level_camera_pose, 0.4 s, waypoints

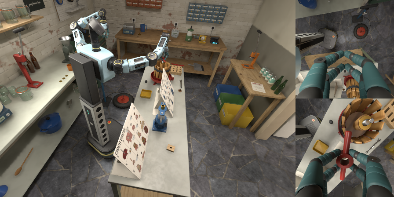R 189 684 1399, 0 100 0, 88 0 48, 15, tips 19 -16 130, 19 15 130, -19 16 130, -19 -15 130. L -411 565 1592, 0 100 -1, 30 1 95, 0, tips 19 5 130, 19 -8 130, -19 -7 130, -19 7 131. Base. Camera 1022, 4 66 75, 100 -6 0
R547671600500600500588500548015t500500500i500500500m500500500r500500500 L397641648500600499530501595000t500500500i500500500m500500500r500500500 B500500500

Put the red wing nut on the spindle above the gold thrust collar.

R547671599500600500588500548000t499518492i502473485m502473485r502525487 L397641648500600499530500595000t500498499i500504499m500503498r500496499 B583563489
